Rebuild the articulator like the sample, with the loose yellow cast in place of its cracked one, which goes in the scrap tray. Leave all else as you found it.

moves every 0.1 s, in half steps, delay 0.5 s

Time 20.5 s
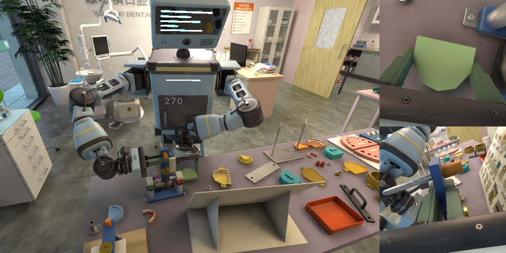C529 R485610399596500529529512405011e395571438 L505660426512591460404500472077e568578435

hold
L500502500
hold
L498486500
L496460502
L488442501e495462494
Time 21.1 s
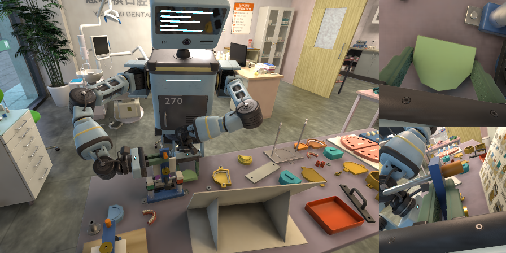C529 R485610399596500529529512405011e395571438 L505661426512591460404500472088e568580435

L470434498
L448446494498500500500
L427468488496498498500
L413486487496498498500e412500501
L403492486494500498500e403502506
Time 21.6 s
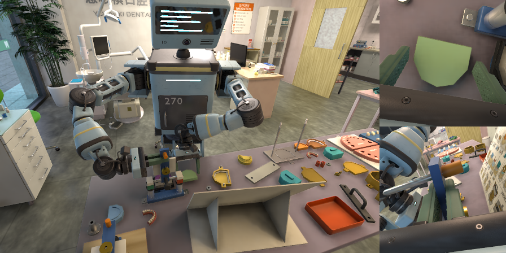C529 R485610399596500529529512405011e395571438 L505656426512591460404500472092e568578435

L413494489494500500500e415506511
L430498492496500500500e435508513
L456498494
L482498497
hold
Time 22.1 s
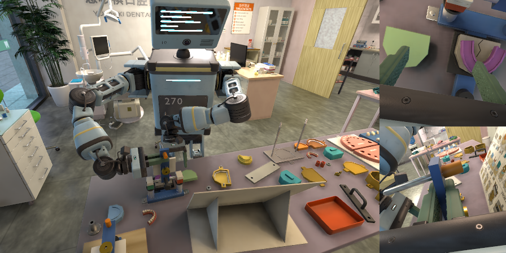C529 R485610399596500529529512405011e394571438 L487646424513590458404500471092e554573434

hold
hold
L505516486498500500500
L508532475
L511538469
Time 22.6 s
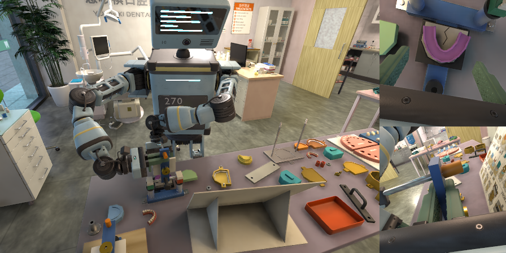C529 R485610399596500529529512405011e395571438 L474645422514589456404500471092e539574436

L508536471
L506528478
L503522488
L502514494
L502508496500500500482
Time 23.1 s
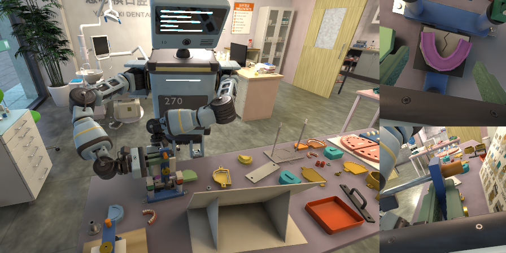C529 R485610399596500529529512405011e395571438 L475650418514588455404500471092e540576436

hold
hold
hold
L500498500
L500490500500500500496
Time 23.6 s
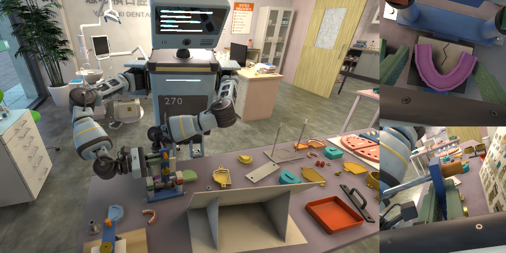C529 R485610399596500529529512405011e395571438 L476656414514588455404500471090e541580437

L504478500e504480496
L518458505e521466490
L539442513e543458488
L572458524500498500500e569466488
L600480530500496500500e591476492
L618498530e603486496
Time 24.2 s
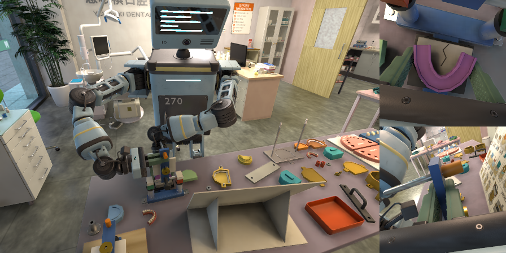C529 R485610399596500529529512405011e395571438 L476655414514588455404500471077e541580437

L623498522500496500500e610484503
L627500513500494500500e613484511
L628500503500494498500e617482522
L629500499502496498500e620482534
L627500496502496500500e619480546
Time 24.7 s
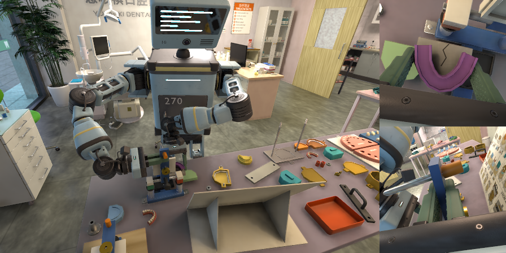C529 R485610398596500529529512405011e395571438 L494645420514588455405499470077e555571434

L629500495500496500500e618482558
L629500495500496498500e615484568
L629500495500496498500e610486579
L627500494500494500500e607500593
L629500495e603510609
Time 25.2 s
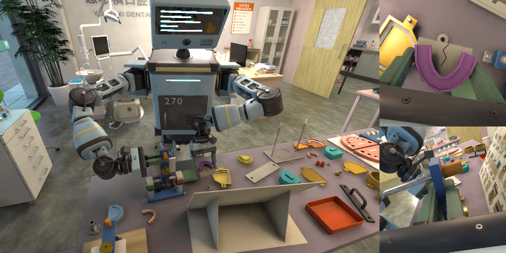C529 R485610399596500529529512405011e394571438 L529645421516588456406500466077e587566438

L631500497500496500500e593520618
L629498495498496498500e575518617
L629500495500494498500e559510611
L627498494e544504604
L627500494500496500500e532504595
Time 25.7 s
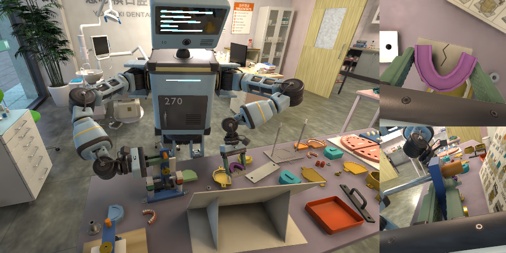C529 R485610398596500529529512405011e394571438 L564645420517588457407500462077e618563458

L626500486500494500500e522504576
L618500476e512502549
L606500453500496498500e503496510
L594500430500496498500e493494469
L582500410500496498500e485490441
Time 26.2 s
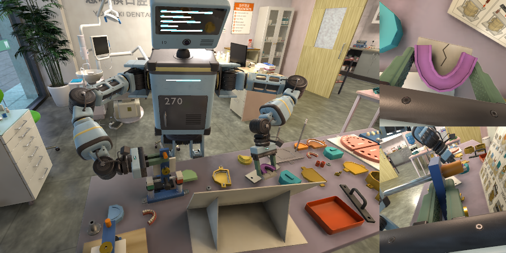C529 R485610399596500529529512405011e394571438 L599645418519588457409500459077e637566489

L577500400500496500500
L575500396500496500500
L571498399498496498500
L557500416498496498500
L539500441
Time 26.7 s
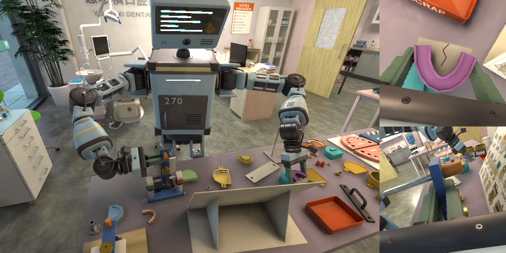C529 R485610399596500529529512405011e395571438 L628645406521589458411500455077e640566497

L519500469
L505498490
hold
hold
hold
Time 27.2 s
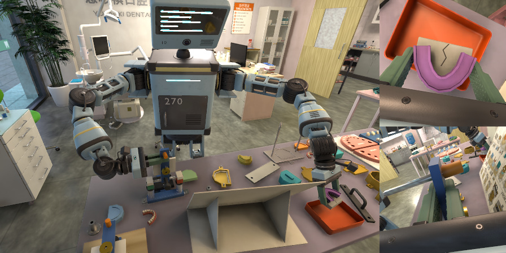C529 R485610398596500529529512405011e394571438 L647645380522588459412500452077e630568474

hold
L509520493500498500500
L515540485
L513552485500498500500e476526470
L507550491e480524476
L502544498e485524485
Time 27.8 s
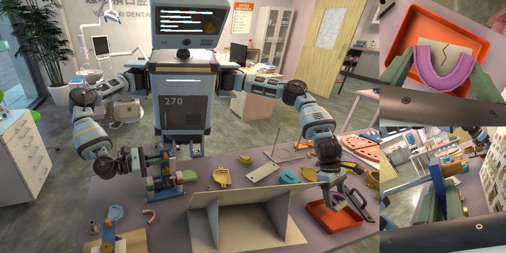C529 R485610399596500529529512405011e394571438 L648645379523588459412500452077e630568473

L500538502e489522491
L500526500e493516493
L500518500e494510496
L500510502
hold
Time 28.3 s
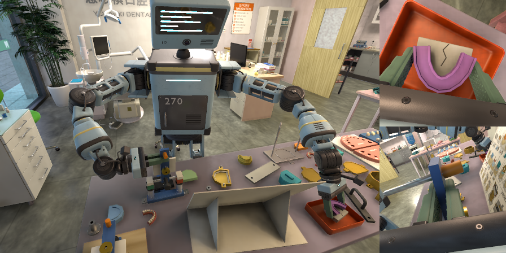C529 R485610399596500529529512405011e394571438 L650657376523588459413500451077e625573467

hold
L502510502502500500511
hold
hold
hold
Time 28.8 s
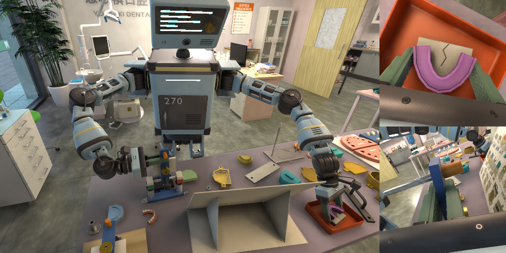C529 R485610399596500529529512405011e395571438 L650661376523588458413500451077e623577465

L500498500
L502492496
L505486492
L505482490
L503482492
L505482492
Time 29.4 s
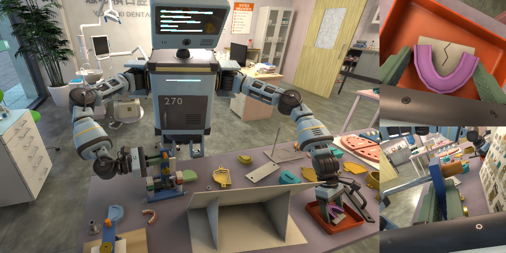C529 R485610399596500529529512405011e394571438 L650662376523588459413500451088e623578465

L504488494500500500487
hold
hold
L500500500500500500497
L500494500
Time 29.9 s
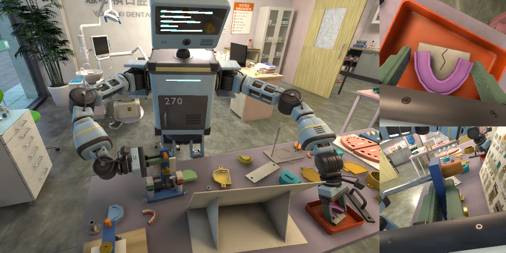C529 R485610399596500529529512405011e394571438 L651658374523588459413500451088e623577465

L500486500
L493470507502502498496
L484452521504506496509
L477452534511518489500
L472474542524538476500
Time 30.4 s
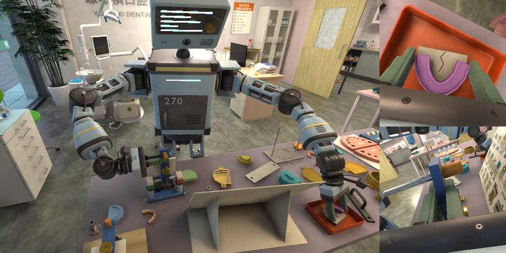C529 R485610399596500529529512405011e394571438 L652657374523588459413500451076e623576464

L470492548533552467500
L468498550535556465500
L465500553537556465500
L463500555539556465500e509496517
L463498555541556471500e509502515
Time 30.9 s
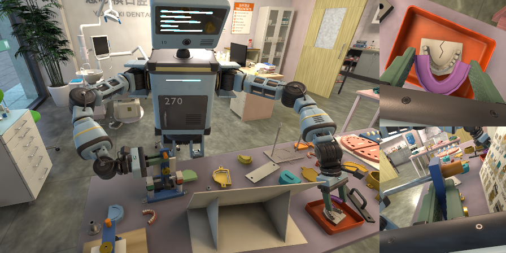C529 R485610399596500529529512405011e394571438 L648647379525589462409509460076e628569470

L463500557544556480500
L461502557547556484500e503500506
L461500555547554486500
L461500555549554488500
L461500557549556488500
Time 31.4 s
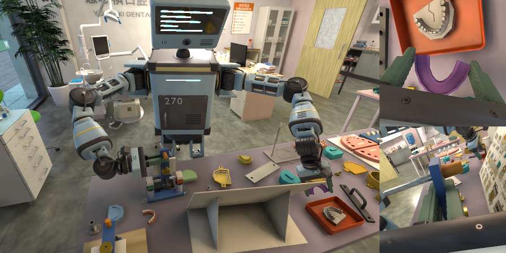C529 R485610399596500529529512405011e394571438 L639647393539589476412544519076e630565474

L461500557549556494500e500504500
L459500557550556502500e503506506
L459500557549556508500e502500502
L459500555549556510500e498494496
L459500557551556510500
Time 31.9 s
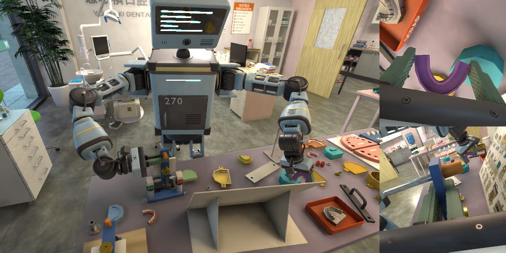C529 R485610399596500529529512405011e394571438 L628647408544590494445532577076e631565476

L459500557549556512500
L457500557547556520500
L457500557542556528500
L457500555540556531500
L457500555540556531500
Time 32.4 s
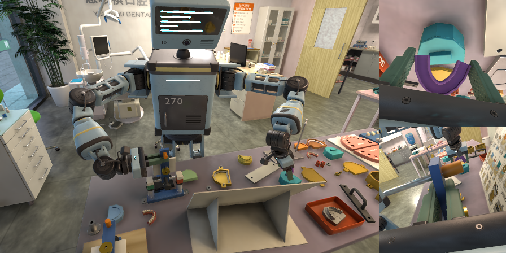C529 R485610399596500529529512405011e394571438 L617647424543590512494490599076e632564476

L455500556539556533500e500496502
L457500555537556533500
L457498555531556537500
L455500554527556542500
L456500552522556546500
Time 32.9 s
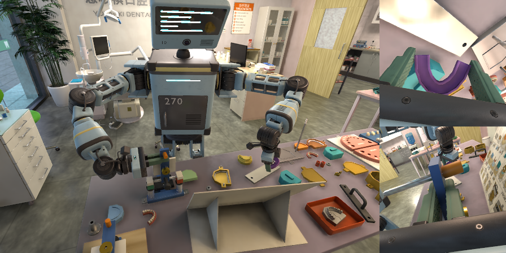C529 R485610399596500529529512405011e394571438 L605647439534590527550458576076e632564477

L456502552520556548500
L460508549518550546500
L464518545517544540500
L471526536512532527500
L480534524e495508488
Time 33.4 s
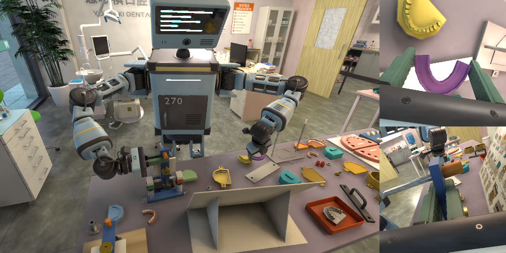C529 R485610399596500529529512405011e395571438 L593647454521590539591468525076e633565479

L491528511
L498512504500500500500
hold
L500500500
hold
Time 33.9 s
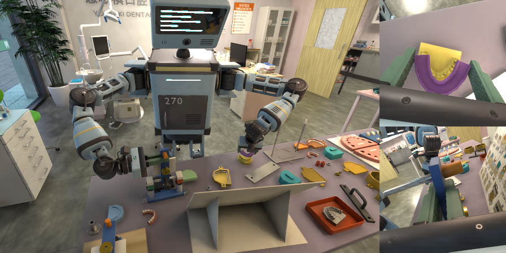C529 R485610399596500529529512405011e395571438 L584651466508588546599500484076e635568483

L502506500
L506514500500502500500
L508516501e500514502
L506514499e502516504
L502512500e500512502
L500508500e498508500
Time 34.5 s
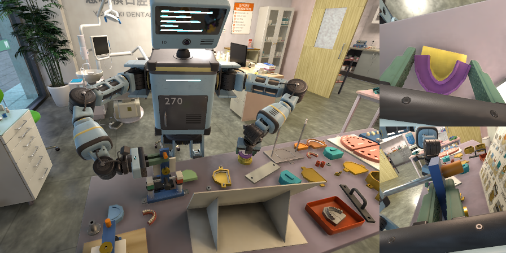C529 R485610399596500529529512405011e395571438 L583654467507588547599500484076e634569481

L500506500
hold
hold
hold
L500500500
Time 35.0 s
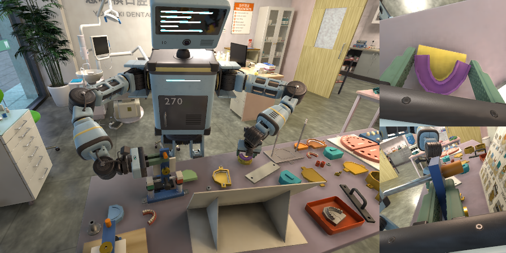C529 R485610399596500529529512405011e394571438 L584658467508588547599500483076e634572481

L500498502502500500500
L500500502508500499500
L500500500512500497500
L500500498510500499500
L500500498506502500500
